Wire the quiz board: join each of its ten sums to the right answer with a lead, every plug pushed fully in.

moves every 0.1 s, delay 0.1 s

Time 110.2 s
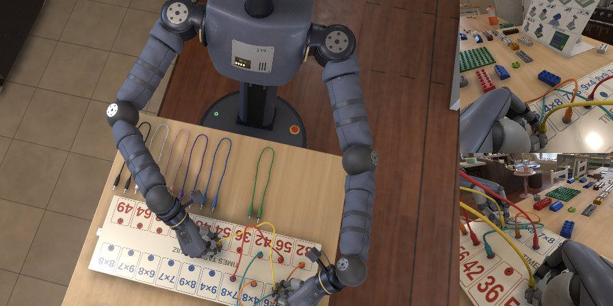C568 R485807304559580507514498401000t516536624i516556625m506544568r491540560l479540554e416787393 L525806274448581528550502587000t515461624i516442625m507457567r490459558l479460554e583783355

R500517499i506471485m500500497r500501498l500501498 L499520500
R500515499 L499521500
Rm500500497r500501499l500501499 L499521500m500499498r499499499l500499499
R500511499 L499517500
R500504498 L498509500
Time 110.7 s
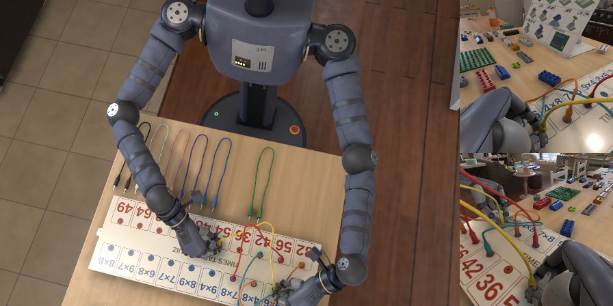C568 R485808304559580507514498401000t516537624i516557625m506544564r490541557l479542551e416788394 L526807274448581527550503587000t517461624i516442625m507456564r490458556l478459552e583784355

R500501498m500501499r500501499 L498506500
R500501499 L498506500
hold
L498506501
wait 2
L499503501t502473488i505528487m500500501r500500501
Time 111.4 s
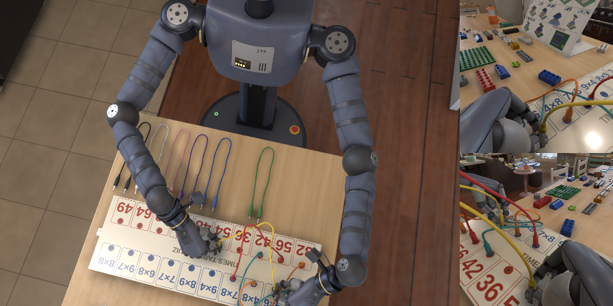C568 R485808304558581508514500401000t515536624i516557625m506545563r490542556l478542551e416787393 L525806274449581529550501587000t516461624i516442625m507455563r490457556l478458551e583784355

L500500500500500500500t501486494i503516493m500501505r500501504l501502503
L499499500t499502499i500501498m500501510r500501505l501503506
L498499501501500500500t499508501i499496500m499500506r500503507l500501506
Lt499508500i498495500m500500503r500501504l500501506
Lt500507501m500500502r500501504
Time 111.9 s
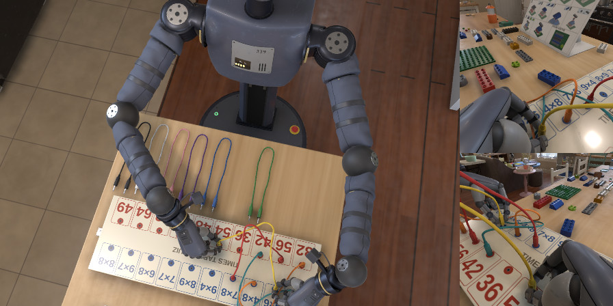C568 R485808304558581508514500401000t515536624i516556625m506545563r490542556l478542551e416787393 L525806274449581530550500587003t515466624i516439625m506456571r490459562l478460557e583783355

L499501500t500502500i500498500m500500502r500500505l501500501
Li500500501m500500502
Li500501500m500500502r500501505
Lt500499500i500501500r500501504
Lt500495500i501507500r500501501
Rt505529486i506472485r499501499 Li500505500r500500499
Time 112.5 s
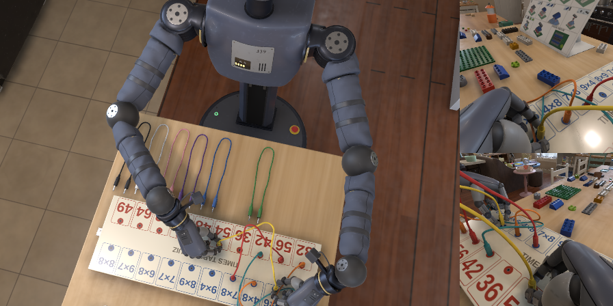C568 R485808304558581508514500401000t515536624i516556625m506545563r490542556l478542551e416787393 L525806274449581530550500587008t515470624i515437626m507457574r490460567l479461559e582783355

Lt500495500i501507500
Lt500496500i500501499
Lt501493498i502510497
Lt502481493i504522492m500500497r500500498l500500498
Lt503471487i506532485r500500497
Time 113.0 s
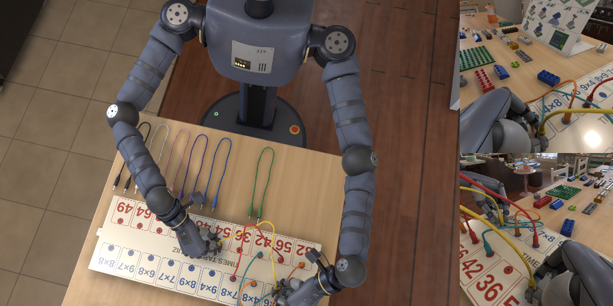C568 R485808304558581508514500401000t516536624i516556625m506545563r490543556l478542551e416787393 L525806274449581530550500587001t515465625i516441626m507456574r490459565l479461559e582783355

Lt503470486i503533483m500500497r500500497l501500497
L499501500m500500497r500500497
L500505500m500500497r500500497l501499498
L501509500t506470486m500500497l500500498
L501512500i505533483m500500497r500499497l500500498
